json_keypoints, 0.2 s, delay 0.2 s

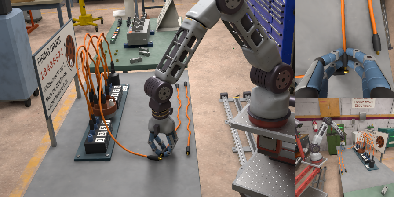R 757 -237 17, -6 -1 -100, -18 98 0, 3, tips 19 -9 146, 18 10 146, -18 13 146, -18 -13 146. Base. Camera 1684 408 773, -72 -54 -43, -57 82 -8
{"arm": {"points": [764.4, -236.2, 136.9, 759.4, -248.7, 17.1, 755.3, -226.1, 17.1], "thumb": [18.6, -8.9, 146.0], "index": [18.4, 10.1, 146.4], "middle": [-18.4, 13.2, 146.3], "ring": [-18.4, -12.5, 146.0]}, "base": [0.0, 0.0, 0.000]}

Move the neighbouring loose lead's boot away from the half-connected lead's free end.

{"arm": {"points": [772.7, -241.1, 158.9, 766.1, -270.1, 42.2, 759.8, -251.3, 39.6], "thumb": [18.6, 15.0, 131.8], "index": [18.4, -25.1, 123.3], "middle": [-18.4, -23.9, 123.6], "ring": [-18.4, 23.7, 124.4]}, "base": [-0.2, -0.1, 0.000]}
